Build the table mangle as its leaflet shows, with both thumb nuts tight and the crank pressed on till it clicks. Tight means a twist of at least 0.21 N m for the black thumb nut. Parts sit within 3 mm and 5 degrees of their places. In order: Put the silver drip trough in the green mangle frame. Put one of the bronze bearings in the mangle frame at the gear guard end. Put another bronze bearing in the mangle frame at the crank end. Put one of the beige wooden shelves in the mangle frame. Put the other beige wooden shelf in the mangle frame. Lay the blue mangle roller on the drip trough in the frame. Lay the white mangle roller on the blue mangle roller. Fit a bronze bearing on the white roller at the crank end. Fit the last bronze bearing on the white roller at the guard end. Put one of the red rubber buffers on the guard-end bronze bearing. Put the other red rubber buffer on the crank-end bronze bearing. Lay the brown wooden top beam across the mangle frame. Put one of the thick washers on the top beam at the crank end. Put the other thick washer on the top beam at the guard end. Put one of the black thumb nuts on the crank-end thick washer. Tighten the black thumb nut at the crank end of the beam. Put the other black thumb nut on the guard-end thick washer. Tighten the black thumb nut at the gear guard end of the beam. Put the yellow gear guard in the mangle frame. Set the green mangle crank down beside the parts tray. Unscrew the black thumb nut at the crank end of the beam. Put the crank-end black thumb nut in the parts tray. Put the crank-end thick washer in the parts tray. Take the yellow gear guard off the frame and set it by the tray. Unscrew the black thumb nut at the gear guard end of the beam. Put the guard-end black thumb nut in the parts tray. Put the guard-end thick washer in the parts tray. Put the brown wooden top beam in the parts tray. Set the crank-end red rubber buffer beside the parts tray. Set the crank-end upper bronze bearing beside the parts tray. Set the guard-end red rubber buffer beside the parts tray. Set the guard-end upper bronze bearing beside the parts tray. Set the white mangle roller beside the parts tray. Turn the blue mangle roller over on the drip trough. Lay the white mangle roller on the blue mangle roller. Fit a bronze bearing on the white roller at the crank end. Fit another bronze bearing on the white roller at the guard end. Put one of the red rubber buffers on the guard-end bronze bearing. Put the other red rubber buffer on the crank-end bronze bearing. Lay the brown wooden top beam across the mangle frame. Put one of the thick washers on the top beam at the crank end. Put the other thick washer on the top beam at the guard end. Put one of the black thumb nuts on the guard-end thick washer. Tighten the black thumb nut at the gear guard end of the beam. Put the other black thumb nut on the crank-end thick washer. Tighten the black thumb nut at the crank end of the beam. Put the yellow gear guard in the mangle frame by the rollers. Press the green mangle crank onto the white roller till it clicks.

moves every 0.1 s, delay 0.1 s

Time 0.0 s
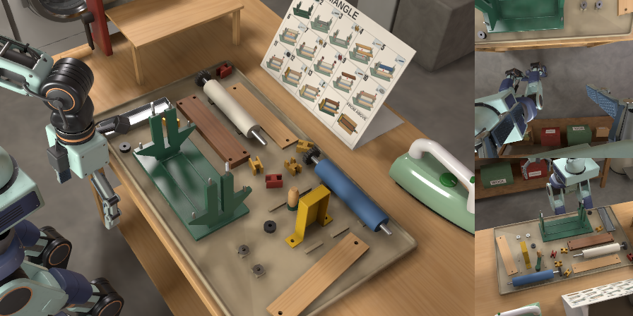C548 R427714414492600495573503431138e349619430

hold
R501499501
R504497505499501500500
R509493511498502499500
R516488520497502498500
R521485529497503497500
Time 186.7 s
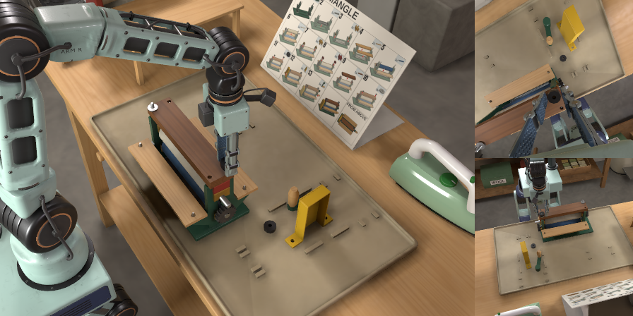C548 R491721447499600500557500418035e420617409

R500500500499447500500
R500500500499446500500
R500500500500446500500
R500500499500446500500
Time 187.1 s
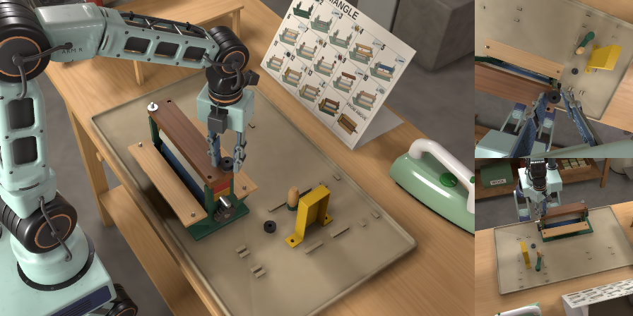C548 R491721447499600499599500484035e420617409

R500500500500447500500
R500500500500446500500
R500500500500446500500
R500500500500446500500
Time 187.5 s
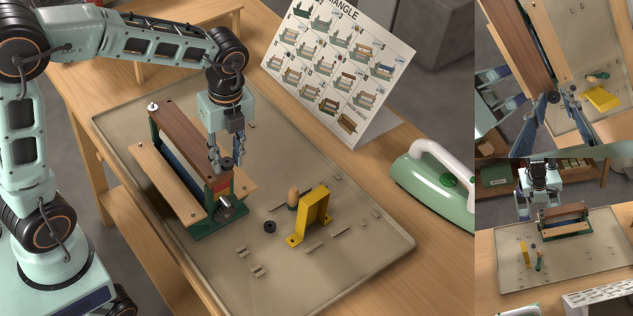C548 R491721447499600500574501568035e420617408

R500500500500445500500
R500500500499446500500
R500500500499447500500
R500500500500450500487
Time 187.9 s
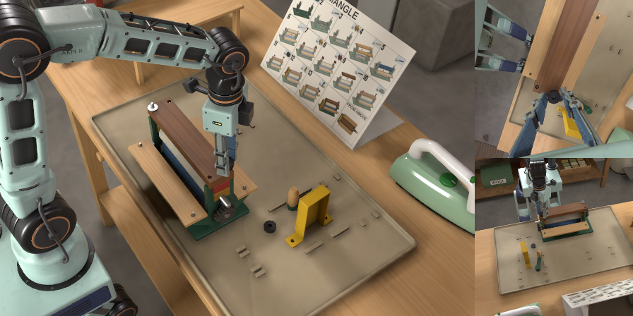C548 R491721447500600499501501600035e420617408

R500500500500469500500
R500500500500493500500
R500500501500521500500
R500500501500543500500
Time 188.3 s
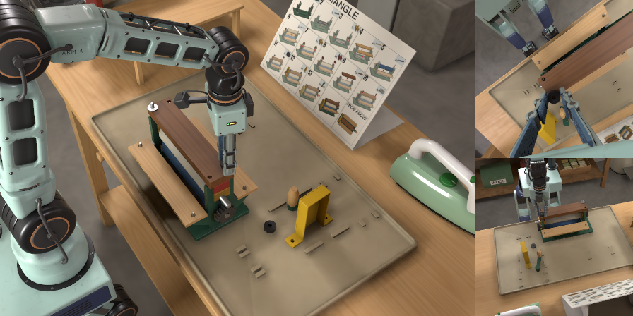C548 R491722446500600499480501598029e420617408

R500500501501553500492
R500500500501556500500
R500500500500555500500
R500500500500555500500
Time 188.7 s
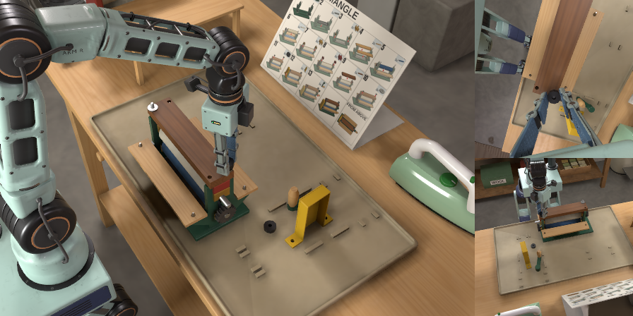C548 R491722447499600499555501584028e421617409

R500500500500555499500
R500500500500556499500
R500500500500554499500
R500500500500555500500
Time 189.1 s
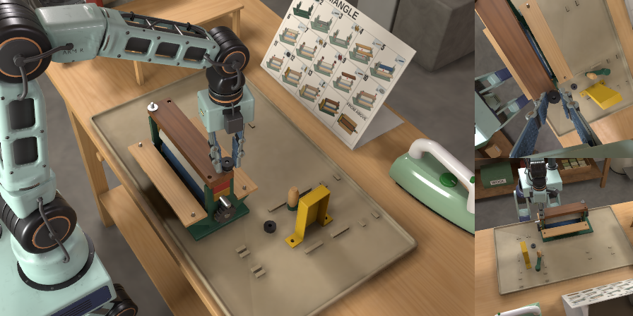C548 R492722447499600499599501516028e420617409

R500500500500555499500
R500500500500555499500
R500500500500554499500
R500500500500554499500
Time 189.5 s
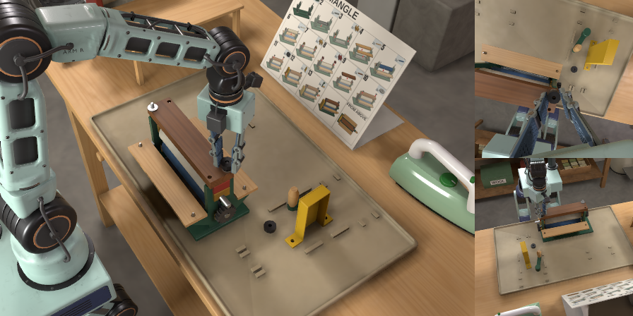C548 R492722447499600499580500439028e420617409

R499500500500555499500
R499500500500556500500
R499500500500555500500
R499500500500555500500e498500504
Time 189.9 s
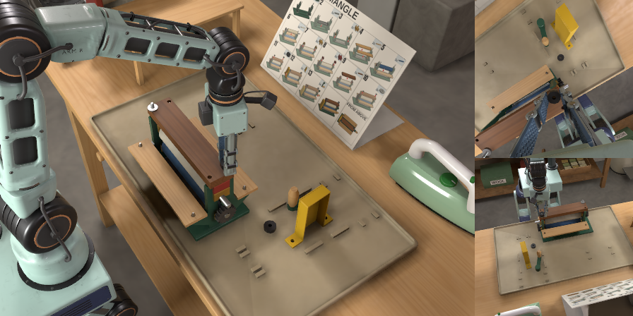C548 R492722446499600499509499400028e420617409

R499500501500555500500
R499500501500555500500
R499500501500555500500
R499500501500555500500
